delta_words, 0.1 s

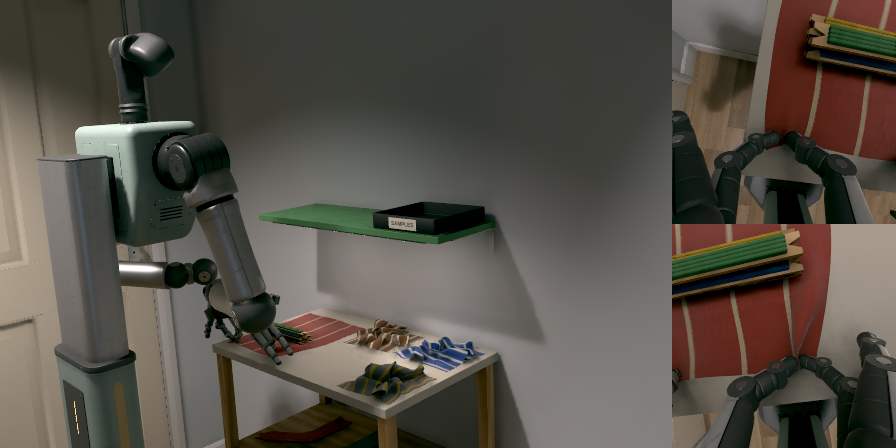R -240 684 1877, 25 93 25, 63 4 -78, 0, tips 0 7 140, 23 86 141, 0 23 145, -23 93 137. L -344 684 1987, 27 94 22, 75 -6 -65, 4, tips 0 10 144, 23 -101 130, 0 -12 145, -23 -100 131. Base. Camera 701, -1 18 98, 100 6 0

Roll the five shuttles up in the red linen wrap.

R right 1 near 1 tipaway 0t500507496i500495502m500485495r500493504 L down 1 open 2t500500500i500501500m500499500r500501501 B500500500
